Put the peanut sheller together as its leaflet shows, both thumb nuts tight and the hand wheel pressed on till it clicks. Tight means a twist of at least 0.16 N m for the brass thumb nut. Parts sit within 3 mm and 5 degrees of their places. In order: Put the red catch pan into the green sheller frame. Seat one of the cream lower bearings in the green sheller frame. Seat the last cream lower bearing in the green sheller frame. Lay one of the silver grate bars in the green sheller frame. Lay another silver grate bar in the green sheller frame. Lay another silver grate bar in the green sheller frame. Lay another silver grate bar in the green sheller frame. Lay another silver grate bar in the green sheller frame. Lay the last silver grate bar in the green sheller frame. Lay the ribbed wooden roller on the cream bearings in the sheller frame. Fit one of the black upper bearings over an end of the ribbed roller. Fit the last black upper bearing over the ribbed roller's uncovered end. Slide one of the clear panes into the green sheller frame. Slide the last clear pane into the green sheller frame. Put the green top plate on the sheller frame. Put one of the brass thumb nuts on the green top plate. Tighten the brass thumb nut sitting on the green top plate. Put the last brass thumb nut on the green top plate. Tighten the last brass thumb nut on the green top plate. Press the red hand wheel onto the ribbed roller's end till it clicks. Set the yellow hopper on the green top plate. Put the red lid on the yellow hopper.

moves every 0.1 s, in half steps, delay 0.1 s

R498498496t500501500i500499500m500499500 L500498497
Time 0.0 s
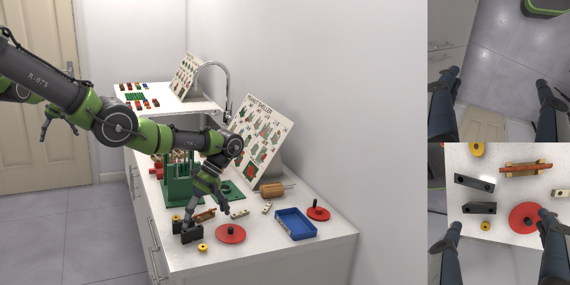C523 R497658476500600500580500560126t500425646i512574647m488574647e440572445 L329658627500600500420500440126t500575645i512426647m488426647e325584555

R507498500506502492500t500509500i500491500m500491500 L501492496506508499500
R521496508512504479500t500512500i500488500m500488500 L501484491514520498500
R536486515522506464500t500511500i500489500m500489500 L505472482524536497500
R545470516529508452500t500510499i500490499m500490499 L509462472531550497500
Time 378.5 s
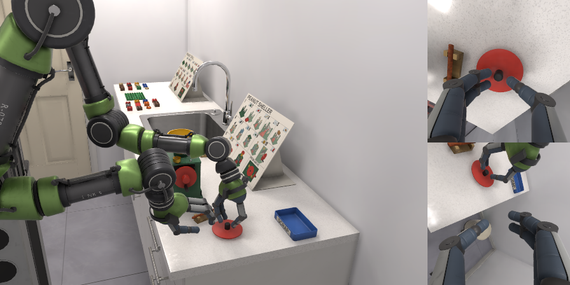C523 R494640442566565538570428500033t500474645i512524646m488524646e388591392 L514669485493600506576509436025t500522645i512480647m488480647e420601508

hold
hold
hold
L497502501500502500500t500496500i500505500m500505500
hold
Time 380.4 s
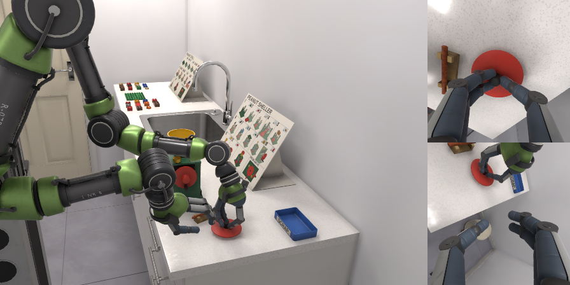C523 R494640442566565538570428500033t500474645i512524646m488524646e388591392 L514669485493600506575509435006t500509644i512486646m488486646e420601508

L498476499
hold
hold
L497498501
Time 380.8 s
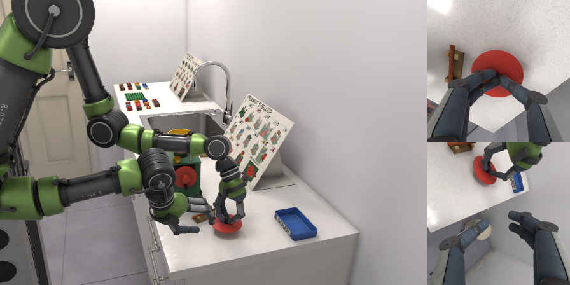C523 R494640442566565538570428500033t500474645i512524646m488524646e388591392 L514666485493600506575509435006t500509644i512486646m488486646e420601508

hold
hold
L495462503500498500500
L494422506500494500500
L487382515501492498500
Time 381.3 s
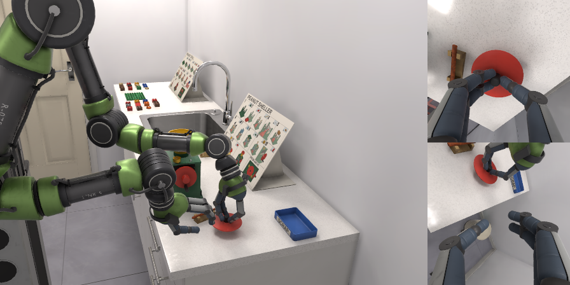C523 R494640442566565538570428500033t500474645i512524646m488524646e388591392 L514661485493600505576509436006t500509644i512486646m488486646e419601508

L480362525500490500500
L469354539500488500500
L459354550502486501500
L449362564502486501500
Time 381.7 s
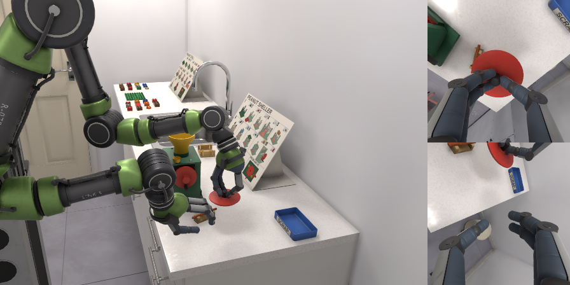C523 R494640442566565538570428500033t500474645i512524646m488524646e388591392 L510638491494600505580508441006t500509644i512486646m488486646e416602509

L441368576501484503500
L436380587499484502500
L429390595499482502500
L422402604499482502500
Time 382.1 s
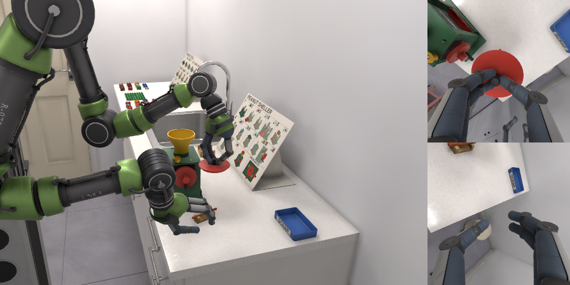C523 R494640442566565538570428500033t500474645i512524646m488524646e388591392 L502620502494600504585508447006t500509644i512486646m488486646e414602511

L418412609501480503500
L412426615501478503500
L409442618501478503500
L408464622501476503500
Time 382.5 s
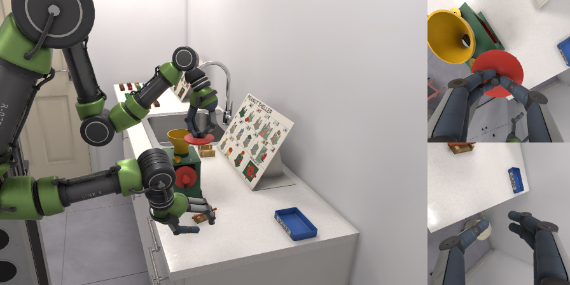C523 R494640442566565538570428500033t500474645i512524646m488524646e388591392 L487605522493600503591508459006t500509644i512486646m488486646e410603515

L413486618501476503500
L429516593501478503500
L451536564502482501500
L470534535502488501500
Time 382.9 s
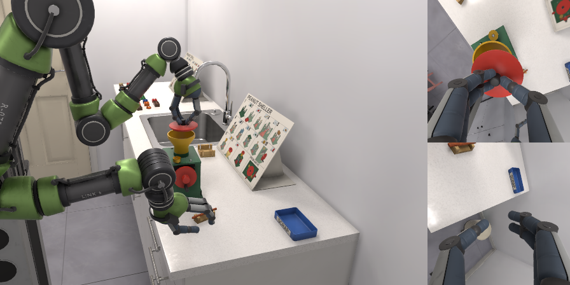C523 R494640442566565538570428500033t500474645i512524646m488524646e388591392 L475606539492600502595508470006t500509644i512486646m488486646e403604515

hold
hold
L498502499
hold
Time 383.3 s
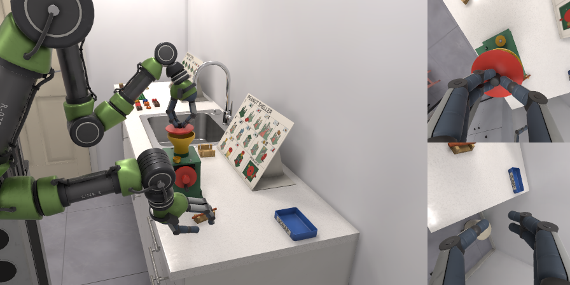C523 R494640442566565538570428500033t500474645i512524646m488524646e388591392 L473608541492600502596508473006t500509644i512486646m488486646e400604514

hold
L503506499502500501500t500483492i500516493
L505512497503500503500
L505516497
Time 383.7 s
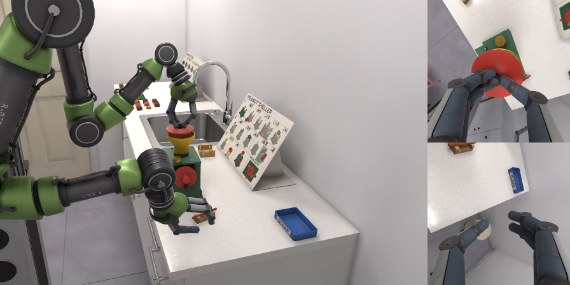C523 R494640442566565538570428500033t500474645i512524646m488524646e388591392 L474609541491600503596509473006t500509644i512486646m488486646e400604514

L503518499
L501518498
L499518497
L498512499
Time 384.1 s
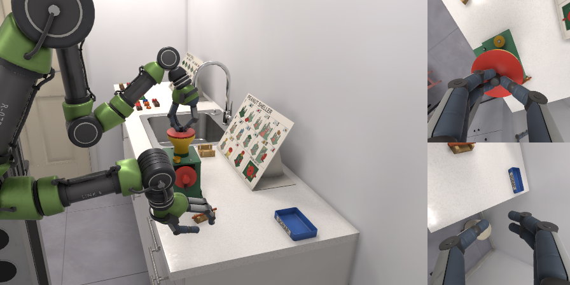C523 R494640442566565538570428500033t500474645i512524646m488524646e388591392 L474612540490599504596511473006t500509644i512486646m488486646e399604513

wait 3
Lt500491496i500508497m500508497
Lt500501500i500501500m500501500
Lt500502500i500499500m500499500
Lt500503500i500497500m500498500
Lt500503500i500496500m500496500
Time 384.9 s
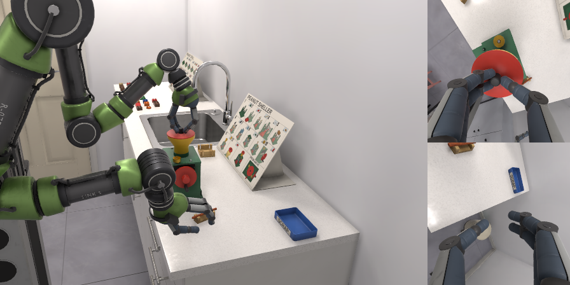C523 R494640442566565538570428500033t500474645i512524646m488524646e388591392 L474613540490599504596510473010t500512644i512485646m488484647e398604513

L498496499t500508501i500494500m500494500
L498476499t500510501i500494500m500494500
L498454508501496498500t500511501i500498500m500498500
L489446543499486496500t500505501
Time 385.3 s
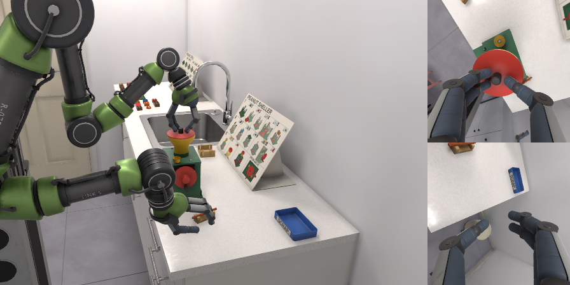C523 R494640442566565538570428500033t500474645i512524646m488524646e388591392 L474610541491599504596510474025t500521645i512479646m488479647e400604514

L476452585500474494500t500501500
L465470625500466494500t500499500m500501500
L459484646500464492500
L455498658500466494500t500499500
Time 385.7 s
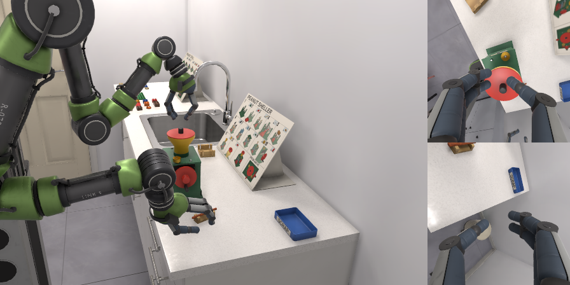C523 R494640442566565538570428500033t500474645i512524646m488524646e388591392 L470604557494600502599506490025t500522645i512480646m488480647e404603518

L454506662500466494500
L455514658500466494500
L458520648502466494500
L465526621502468494500
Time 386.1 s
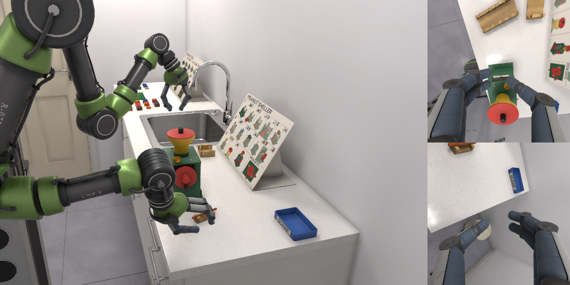C523 R494640442566565538570428500033t500474645i512524646m488524646e388591392 L464605580497600500600503507025t500521645i512480646m488480647e406603525

L474530590502472494500
L484524552501482496500
hold
hold
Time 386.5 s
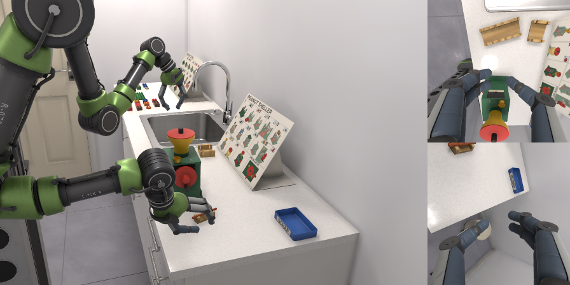C523 R494640443566565538570428501033t500474645i512524646m488524646e388591392 L460610595500600500598500521025t500521645i512480646m488480647e406602530

hold
hold
hold
hold
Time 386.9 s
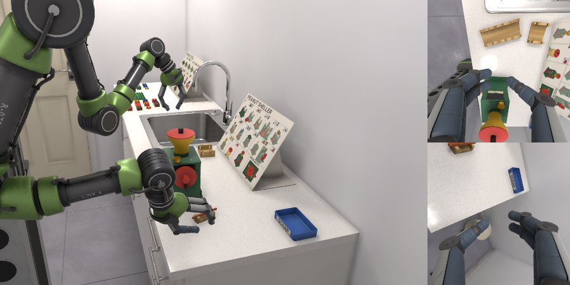C523 R494640442566565538570428501033t500474645i512524646m488524646e388591392 L460610595500600500598500521025t500521645i512480646m488480647e406602530

L499498497
hold
hold
hold
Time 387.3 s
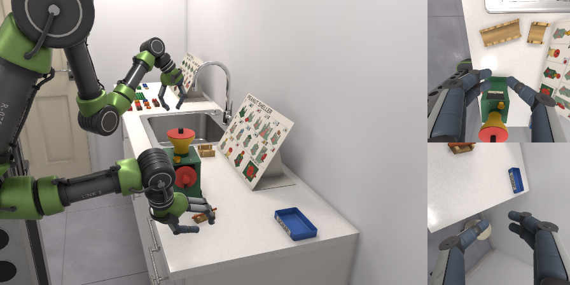C523 R494640443566565538570428501033t500474645i512524646m488524646e388591392 L460610595500600500598500521025t500521645i512480646m488480647e406602530

hold
hold
hold
hold
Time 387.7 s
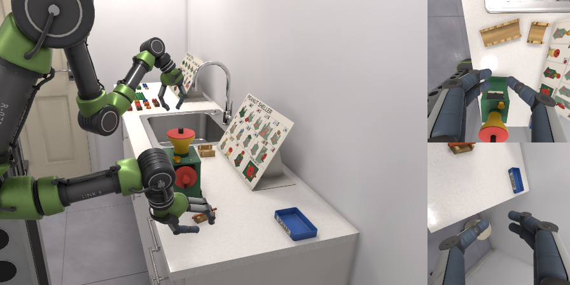C523 R494640442566565538570428500033t500474645i512524646m488524646e388591392 L460610595500600500598500521025t500521645i512480646m488480647e406602530

done
